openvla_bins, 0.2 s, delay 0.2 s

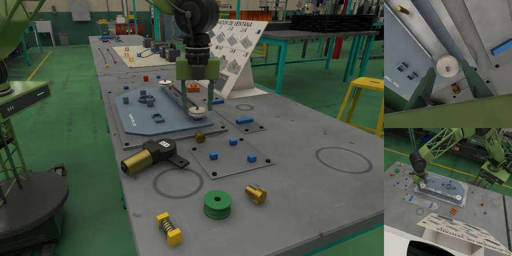R 15 -55 712, 1 91 42, 100 -2 2, 59. Base. Camera 301, -1 -91 -42

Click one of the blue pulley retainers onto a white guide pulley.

112 111 142 128 128 128 82 128 128 128
